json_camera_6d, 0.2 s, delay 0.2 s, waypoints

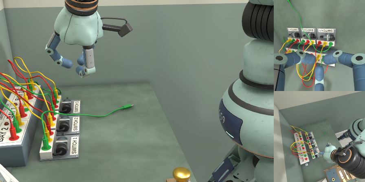R -133 -51 673, -20 70 69, -45 56 -69, 17, tips 0 -17 133, 14 8 133, -14 8 133. Base. Camera 483, 0 -91 -42
{"arm": {"position": [-0.133, -0.051, 0.673], "rotation": [0.871, 0.448, -0.204, -0.451, 0.562, -0.693], "gripper": 0.017, "thumb": [0.000, -0.017, 0.133], "index": [0.014, 0.008, 0.133], "middle": [-0.014, 0.008, 0.133]}, "base": [0.000, 0.000, 0.000]}

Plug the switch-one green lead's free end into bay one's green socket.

{"arm": {"position": [-0.103, -0.053, 0.810], "rotation": [0.765, 0.387, -0.515, -0.629, 0.621, -0.468], "gripper": 0.018, "thumb": [0.000, -0.017, 0.133], "index": [0.014, 0.009, 0.132], "middle": [-0.015, 0.008, 0.132]}, "base": [0.000, 0.000, -0.001]}
